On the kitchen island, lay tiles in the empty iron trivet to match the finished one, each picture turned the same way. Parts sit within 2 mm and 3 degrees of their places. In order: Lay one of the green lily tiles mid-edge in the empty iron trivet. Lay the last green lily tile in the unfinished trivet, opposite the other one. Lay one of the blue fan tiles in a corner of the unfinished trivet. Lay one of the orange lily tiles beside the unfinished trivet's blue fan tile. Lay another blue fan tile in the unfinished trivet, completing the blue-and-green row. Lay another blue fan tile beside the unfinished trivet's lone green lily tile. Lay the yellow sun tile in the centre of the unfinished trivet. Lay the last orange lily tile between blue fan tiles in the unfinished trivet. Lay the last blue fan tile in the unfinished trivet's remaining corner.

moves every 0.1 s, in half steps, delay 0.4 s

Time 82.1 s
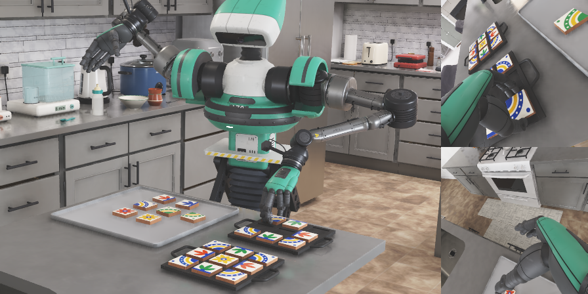C512 R414553781491560420411531533096t515488623i521606624m504606625r487607622l472604602e422533891 L541650724500600499557501582048t515485625i524422626m507422625r490458556l478458551e634582773

L451466500i500499500r500501507l501503504
L426470499l501502505e448506446
L401478499r500501503l500500503e425512431
L387484499r500500502l500500503e407512426
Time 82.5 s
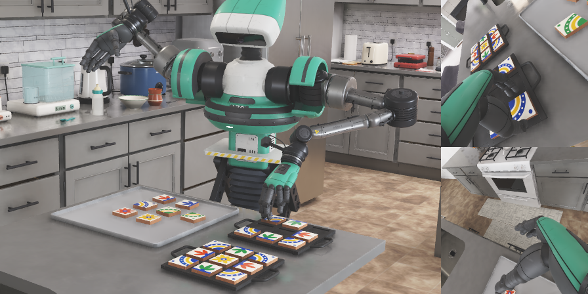C512 R414553781491560420411531533096t515488623i521606624m504606625r487607622l472604602e422533891 L541647724500600499557501582055t515488625i524418626m507419625r490459557l478458551e634581773

L379492501r500500502e396518432
L379496501l500501502
L379498501r500500502
L379500501
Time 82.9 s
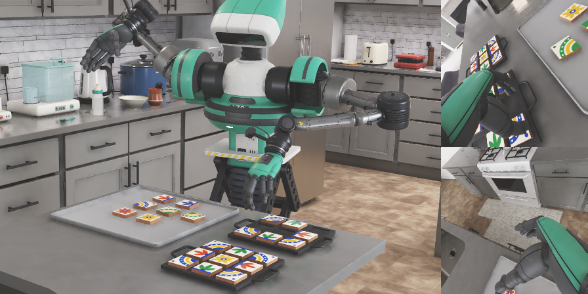C512 R414553781490560420411531534096t515488623i521606624m504606625r487607622l472604602e422533891 L527641724500600499557501582058t515490625i524417626m507417625r490460563l479460557e624583763

L379500501498502501500e383508472
L379500501e381504482
L380502498e382504493
L383506499e383506503
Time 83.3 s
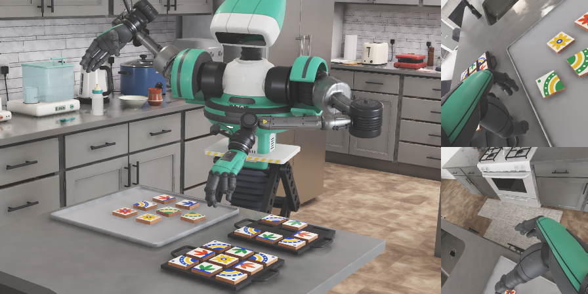C512 R414553781490560420411531534096t515488623i521606624m504606625r487607622l472604602e422533891 L502640724500600500557500582058t515490625i524417626m507417625r490460566l478461559e602586750

L394512500
L411516500
L436522499
L461524498
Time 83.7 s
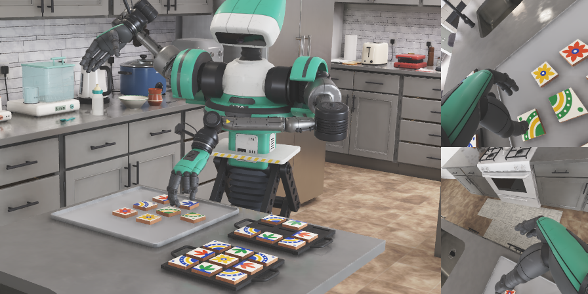C512 R414553781490560420411531534096t515488623i521606624m504606625r487607622l472604602e422533891 L477640724500600500558500582058t515490625i524417626m507417625r490460566l478461559e577588746

L483518497
hold
hold
hold
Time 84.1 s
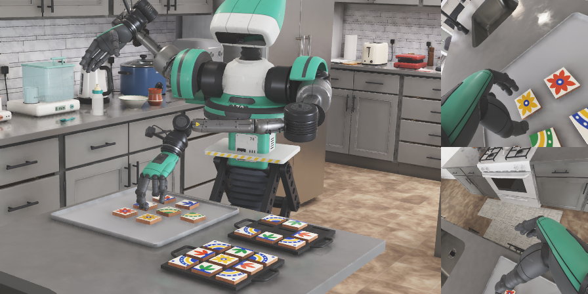C512 R414553781491560420411531534096t515488623i521606624m504606625r487607622l472604602e422533891 L458643724500600500558500582058t515490625i524417626m507417625r490460566l478461559e558590749

L503506496500494500500
L505514493500490500500
L504524496
L501526497
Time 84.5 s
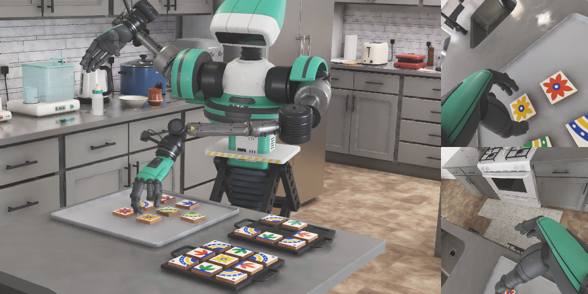C512 R414553781491560420411531533096t515488623i521606624m504606625r487607622l472604602e422533891 L455646724500600499558501582058t515490625i524417626m507417625r490460566l478461559e555591750

L500522500
L500514500
hold
hold
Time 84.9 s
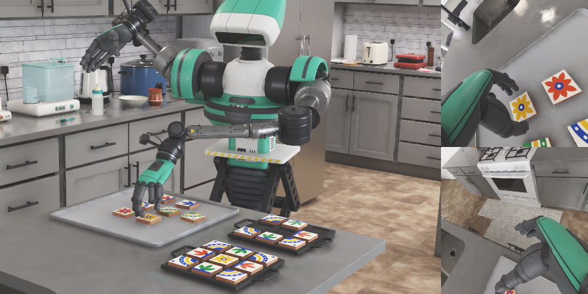C512 R414553781491560420411531533096t515488623i521606624m504606625r487607622l472604602e422533891 L456648723500600499554501584058t515490625i524417626m507417625r490460566l478461559e555592751

hold
hold
Lt500498500i500501500m500503500
Lt500492500i500507500m500509500
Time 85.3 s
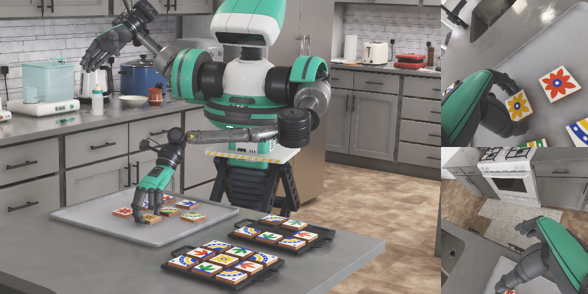C512 R414553781491560420411531533096t515488623i521606624m504606625r487607622l472604602e422533891 L456652723500600499554501584058t515490625i524417626m507417625r490460566l478461559e555594751

Lt500488500i500511500m500512500
Lt500489500i500512500m500507500
Lt500499499i500500499m500501499
Lt501493499i499500499m500503499r500499498l501500499
Lt501488498i499502499m499505498r500500497l501500497
Li499504499
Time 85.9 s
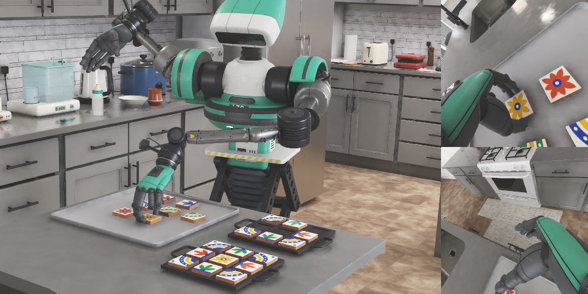C512 R414553781491560420411531533096t515488623i521606624m504606625r487607622l472604602e422533891 L456652723500600499554501584046t515485625i524423626m507424626r490460566l478461559e555594751

Lt501488498i500507499m500508498r500500497l501500497
L501490502r500500497l501499497
L503480501t500488498
L510468497500504500500r500500497l500500498e515480490
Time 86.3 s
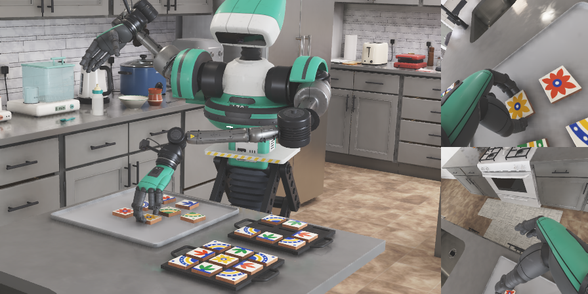C512 R414553781491560420411531533096t515488623i521606624m504606625r487607622l472604602e422533891 L456652723500600499554501584046t515484624i524423625m506423625r490460564l479461557e555594751

L522466495500512500500i499505499l500500498
L546466490500524500500r499500497l500500498
L569470485500534500500
L592476478500544500500
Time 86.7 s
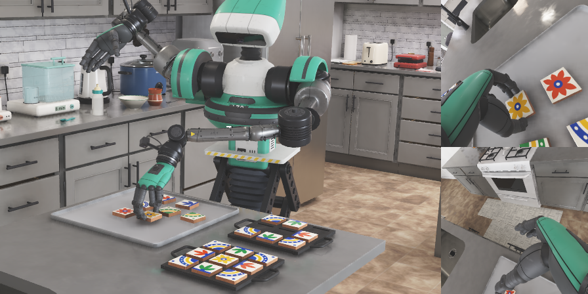C512 R414553781491560420411531533096t515488623i521606624m504606625r487607622l472604602e422533891 L456649723500600499554501584045t515484624i524424625m507424625r491460561l480460554e555593751

L605484474502554499500r500499499l500499499
L612492473502558499500e620484502
L612498473502558499500e608484510
L610500474502558499500i500505500r500499499l500499499
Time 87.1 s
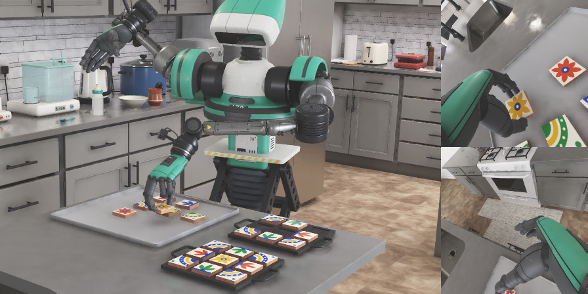C512 R414553781491560420411531533096t515488623i521606624m504606625r487607622l472604602e422533891 L467643720499600499569501572045t515484624i524424625m507424625r490460558l479460552e567590747

L610500474503558501500
L612498473501558502500
L613500472502558499500r500498499
L612500473502558499500
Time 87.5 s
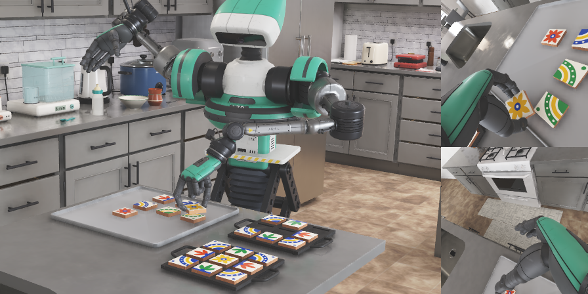C512 R414553781491560420411531533096t515488623i521606624m504606625r487607622l472604602e422534891 L489641715500600499592501540045t515484624i524424625m507424625r490459557l479459551e590587747

L610500474502558499500
L612504473502558499500
L610506474502556499500e506498504
L598512477502550499500e500496500
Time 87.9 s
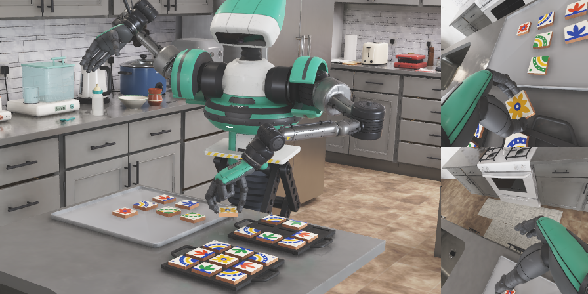C512 R414553781491559420411531533096t515488623i521606624m504606625r487607622l472604602e422534891 L512641709499600499600501500045t515484624i524424626m507424625r490458556l478458551e605588752

L584516480502544499500e491500496
L560524485502532499500e485508492
L538524490502520499500e489504496
L516518496e492504497
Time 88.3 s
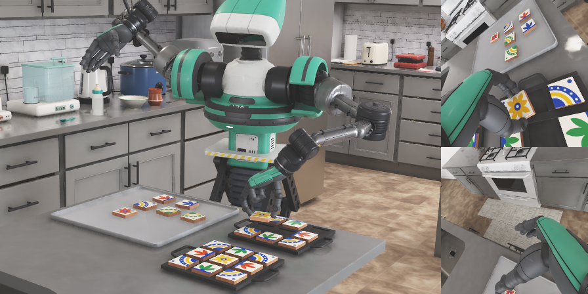C512 R414553781491560420411531533096t515488623i521606624m504606625r487607622l472604602e422533891 L534642704499600500592501461045t515484624i524424626m507424625r490457556l478458551e610588754

L506506499
hold
hold
L500500500500502500500
